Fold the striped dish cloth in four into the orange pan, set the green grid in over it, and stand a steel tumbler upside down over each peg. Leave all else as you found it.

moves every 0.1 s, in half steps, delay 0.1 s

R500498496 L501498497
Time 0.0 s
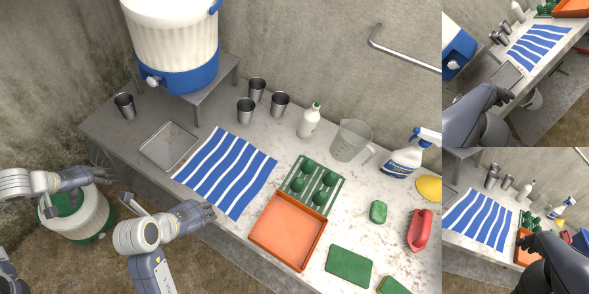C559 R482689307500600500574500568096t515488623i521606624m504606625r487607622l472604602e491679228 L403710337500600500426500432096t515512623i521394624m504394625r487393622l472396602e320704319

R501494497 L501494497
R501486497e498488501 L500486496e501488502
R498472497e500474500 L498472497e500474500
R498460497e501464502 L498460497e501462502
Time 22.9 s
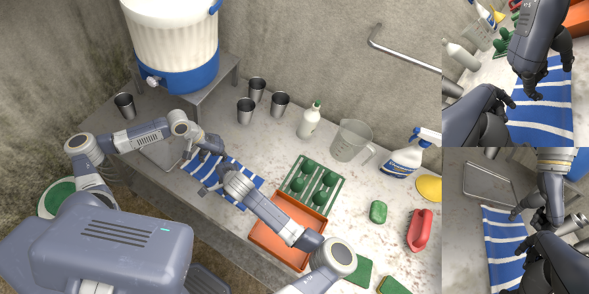C559 R506738358501600499468501595042t515508624i515585625m506543574r490540566l479539559e574691282 L499737381498600494400498503041t515492624i515415625m506457574r490459566l478461559e399691362

R478504518501430502500e487496517 L560506504496570498500
R480502517501436502500e478504525 L556504504497562499500
R484502512503452501500e481508518 L540502502499546498500
R489502504503470501500e485506514 L525502499499530498500
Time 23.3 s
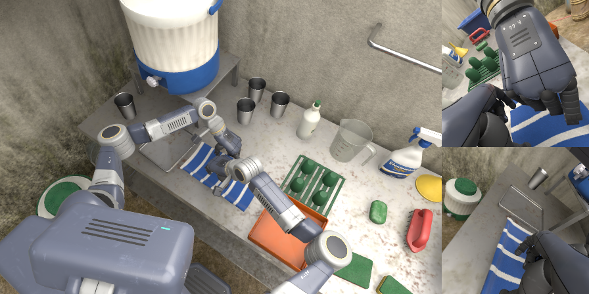C559 R501739362500600499426500567042t515508624i515585625m506543574r490540566l479539559e572690286 L513739382495600493414500551041t515492624i515415625m506457574r490459566l478461559e422690370

R493500500500484500500 L511500498500514500500
L502498499500504500500
R501498497
hold
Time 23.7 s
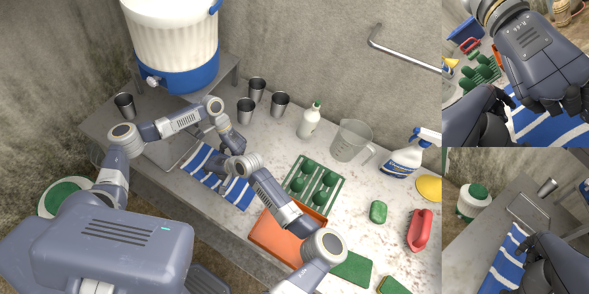C559 R500739363500600500419500559042t515508624i515585625m506543574r490540566l479539559e569690288 L515739383495600492419501559041t515492624i515415625m506457574r490459566l478461559e430689370

hold
hold
R501506497t500506500i500495500 L498506497t500495500i500505500
R500514496 L498516497
R498526497i500495500 L498526497t500495500i500505500
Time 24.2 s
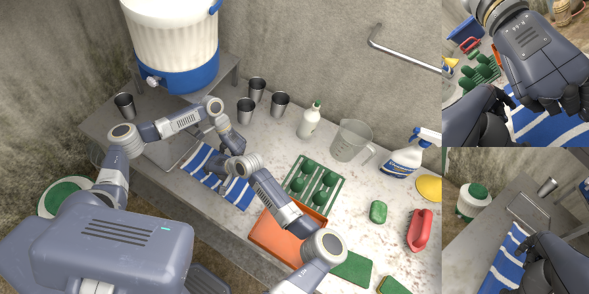C559 R500741363500600500419500559036t515512624i515582625m506543574r490540566l479539559e569691288 L514741383495600492419500559036t515489624i515418625m506457574r490459566l478461559e430690370

R498536497t500504500i500495500 L498534497t500496500i500505500
R498534497i500495500 L498534497t500496500i500505500
R500526496t500503500i500495500 L498526497i500505500
R500514496t500504500i500495500 L498512497503500501500t500497500i500505500
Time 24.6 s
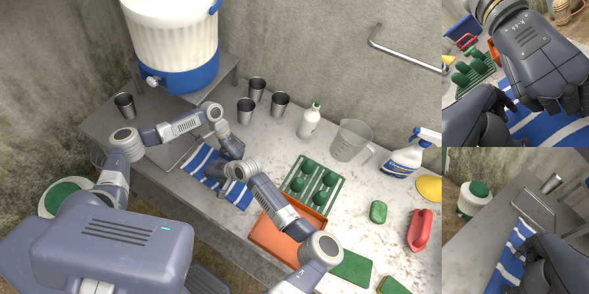C559 R500747363500600499419500559030t515515624i515577625m506543574r490540566l479539559e568695287 L514747382495600492419500559030t515485624i515423625m506457574r490459566l478461559e430693369

Ri500495500 L498504497t500496500i500505500
Rt500504500i500495500 L499506498t500496500i500505500
R499506498500500500500t500504500i500495500 Lt500496500i500505500
Rt500504500i500495500 Lt500496500i500505500
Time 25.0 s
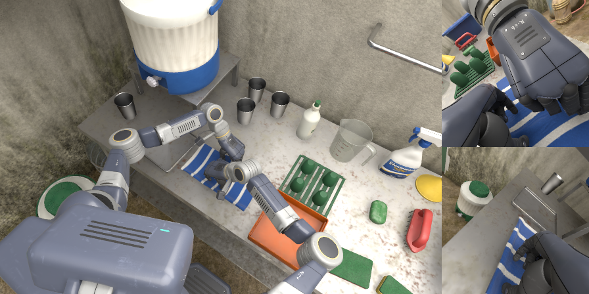C559 R500748362500600500419500559025t515518624i515572625m506543574r490540566l479539559e568695287 L514748382495600493419500559024t515482624i515428625m506457574r490459566l478461559e430694369

Rt501505500i500495500 Lt500496500i500505500
R502504499i500495500 L497504499t500496500i500505500
Rt501505500i500495500 L497502499t500496500i500505500
R501502497t500505500i500495500 Lt500496500i500505500
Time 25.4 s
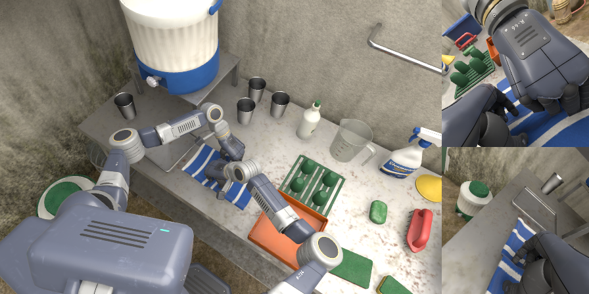C559 R500748363500600500419500559018t515522624i515567626m506543574r490540566l479539559e568695287 L514748382495600493419500559018t515478624i515432625m506457574r490459566l478461559e430694369

Ri500495500 Lt500496500i501505500
Rt500505500i500494500 L499502498t500496500i501505500
Rt500505500i501494500 Lt499496500i500505500
Rt500505500i501494500 Lt500496500i500505500
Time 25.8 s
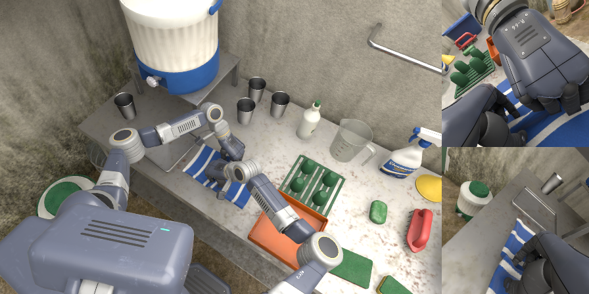C559 R500748362500600500419500559010t515527624i515561626m506543574r490540566l479539559e568695287 L514748382495600493419500559011t515473624i516438626m506457574r490459566l478461559e430694369

Rt500505500i501494500 Lt499496500i500505500
Rt500505500i501494500 Lt500496500i501505500
Rt500505500i501494499 Lt499496500i500505500
Rt500505500i501493499 Lt499495500i500505500
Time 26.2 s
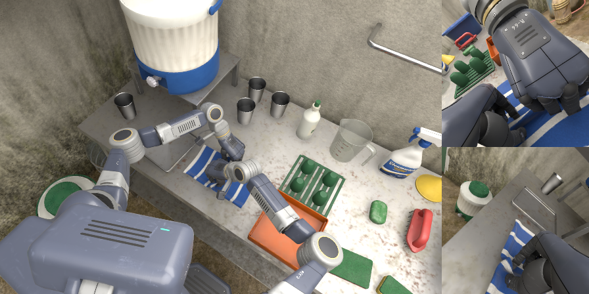C559 R500748362500600500419500559001t515533625i516554626m506543574r490540566l479539559e568695287 L514748382495600493419500559003t516469624i516444626m506457574r490459566l478461559e430694369

Rt500505500i501494499 Lt499495500i501505499
Rt500506500 Lt500495500i501506499
R499502498t500507500 Lt500495500i501505499
Rt500507498i500495499 Lt500494500
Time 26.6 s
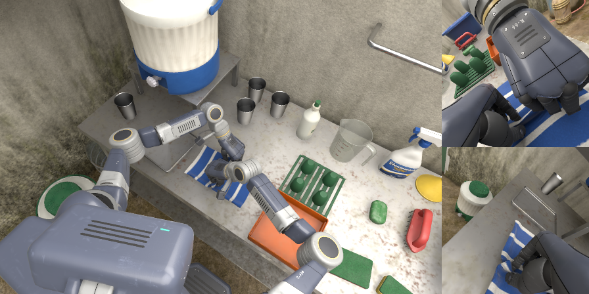C559 R500747362500600500419500559000t515535626i517551625m506543574r490540566l479539559e568695287 L514748382495600493419500559000t516465625i517448626m506457574r490459566l478461559e430694369

Rt502516495i502487495m500500498r500501498l500500498 Lt499496499i500503499
Rt502522492i503480492m500500497r500500497l501500497 Lt500488496i501511496m500500499r500500498l501500499
Rt503523491i504478490m500500497r500500497 Lt501481493i503518493m500500497r500500497l501500497
Rm500500497r500500497l501501497 L499502498t502477492i504521491
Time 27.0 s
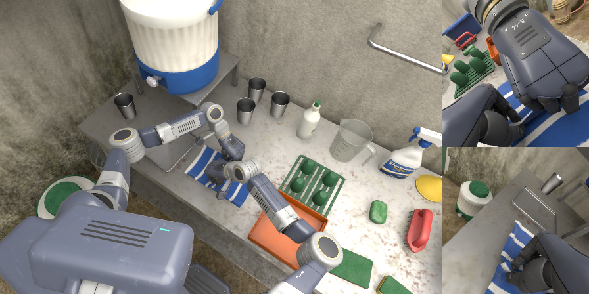C559 R500747362500600500419500559000t515536625i518550625m506544572r490540563l479539557e568695287 L514748382495600494419499559000t516465625i517449625m506457573r490459565l479461559e430694369

Rt502524491m500500497r500500497 Lm500500497r500500497l501500497
R501498497t502522492i503480491m500500497r500500497l500500498 L499498498t501479493i503519492m500500497r500500497
R501488497t502521493i503482492m500500497r500500497l500500498 L499488498t501480493i503518493m500500497l500500498
R499468498t502520494i503483493m500500497l500500498e506482503 L501468497t501481493i503517493m500500497r499500497l500500498
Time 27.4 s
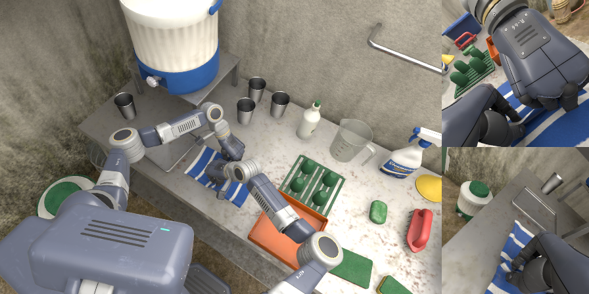C559 R500747362500600500419500559000t515536625i517550625m506544568r490540560l479540554e568695287 L514747383494600493419499559000t516464625i517449626m506457569r491460562l479461555e430694369

R498442497t502519494m500500497r500501497l500501498e510468506 L500442496t500482494i502516493m500500497l500500498
R500422496t502518494i503484493m500500497e510460508 L500420496m500500497r500500497l500499498
R501408495l500501499e510454508 L500408496m500500497r500499497l500499498
R505404488m500501498r499501499l500501499e512454505 L503404489i503515494
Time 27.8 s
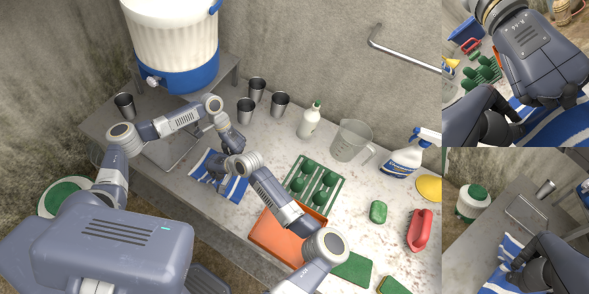C559 R500733362500600500419500559000t514536626i517550625m506544565r490541557l479541552e570689288 L514734382495600493419500559000t516465625i517449625m506457565r490460559l479460553e429689371

R512408474e518458494 L512408474500498500500m500499498l500499499
R525416455500498500500m500501499r500501499l500501499e530464475 L525416455r500499499
R536426432r500502499e542472454 L536426432500498500500m500499499l500499499
R548436416500498500500i502486494e546482440 L546434417t501482495r500499499
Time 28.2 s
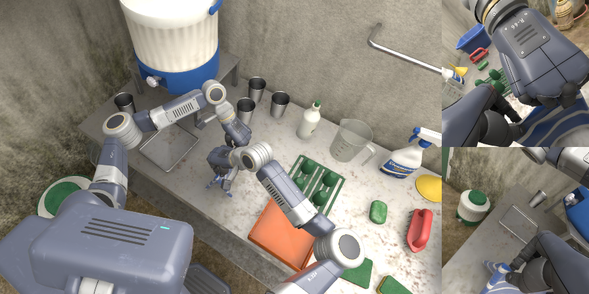C559 R504714355500600500419500559000t514535626i517549625m506545563r490542556l478542551e575679286 L518714376495600493419500558000t516465625i517449625m506456563r490458557l478459551e430679373

R552440411498496501500e545488431 L552440411500498500500r499499499
R557448415e542488426 L556450414
R564464423t502519494e536498420 L562464424500498500500e557472499
R570478430e529510420 L569478431r500499500e566476494
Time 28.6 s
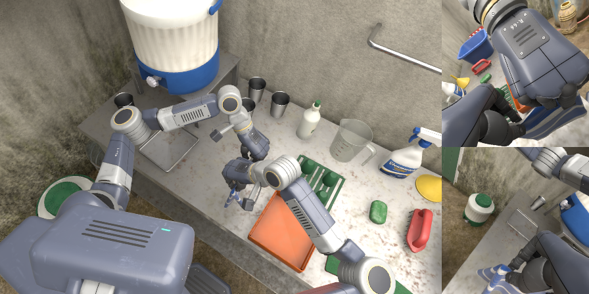C559 R516702337500600501418500557000t515535626i519549625m506545563r490543556l478542551e585675271 L530702357495600493418499557000t516465626i517449625m506455563r490458556l478458551e438672373

R576490436e524518416 L577490438e575484486
R579498441e517522418 L579498441e578490479
R577500445e509520425 L575498446e575492477
R565500452e505516434 L563498453e565494476
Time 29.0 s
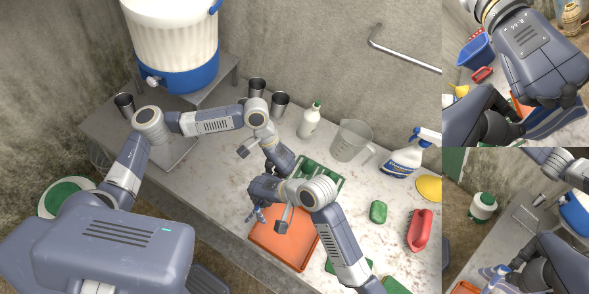C559 R534700323500600500418499557000t515535626i519549625m506545563r490543556l478542551e591679252 L547700343494600493418499557000t516465626i517449625m506455563r490457556l478458551e454668370

R543500467e502510457 L543500467e544496481
R524500481 L524500481
hold
R497498499 L498498501
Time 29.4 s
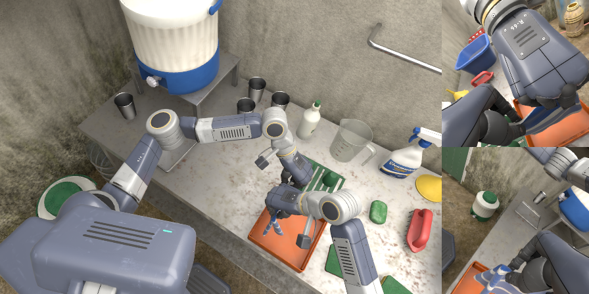C559 R543700317499600500418499557000t515535626i519549625m506545563r490543556l478542551e592682240 L557700337494600493418499557000t516465626i517449625m506455563r490457556l478458551e465666366

L496498500499500498500
hold
hold
hold
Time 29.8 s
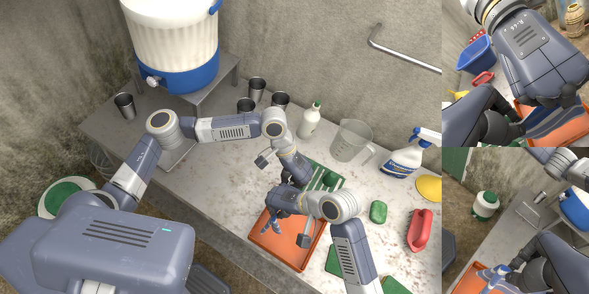C559 R543700317500600500418500557000t515535626i519549625m506545563r490543556l478542551e592682240 L556700337495600493418500557000t516465626i517449625m506455563r490457556l478458551e464667366

hold
R494500501 L496500500
L494500501
R496498500
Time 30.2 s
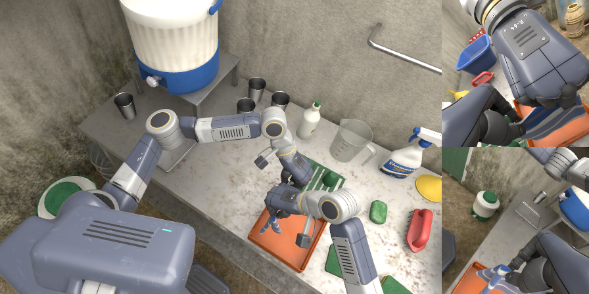C559 R542700317500600500418500557000t515535626i519549625m506545563r490543556l478542551e592682241 L556700337495600493418500557000t516465626i517449625m506455563r490457556l478458551e464667366

hold
L497498499
hold
hold
